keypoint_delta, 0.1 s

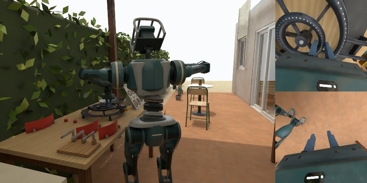R 355 235 1600, 0 100 -1, 45 1 89, 40. L -284 385 1530, 0 100 0, 94 0 -34, 25. Base. Camera 471, 0 16 99, 100 3 0

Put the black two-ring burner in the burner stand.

R501500499499499500499499500 L502501499475500510521500493 B500500500
